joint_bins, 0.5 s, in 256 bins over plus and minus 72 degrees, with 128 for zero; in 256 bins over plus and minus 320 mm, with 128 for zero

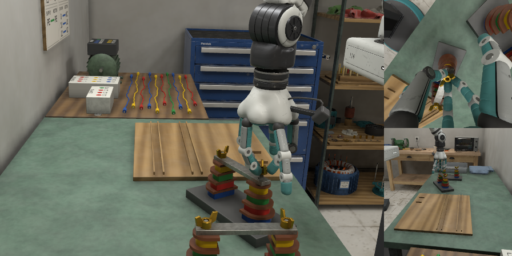R joints -36 36 110 0 35 44, 461 299 131, -1 0 -100, 99 -14 -1, 12, tips 0 -14 147, 91 -29 144, 8 11 147, -9 12 146, -90 -29 145. Torso joints 763. Base. Camera 671 1071 451, -9 -95 -31, -100 9 4

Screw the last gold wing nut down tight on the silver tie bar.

128 130 127 128 127 130 0 128 128 128 128 128 128 128 128 128 128 128 128 128 128 128 128 128 128 128
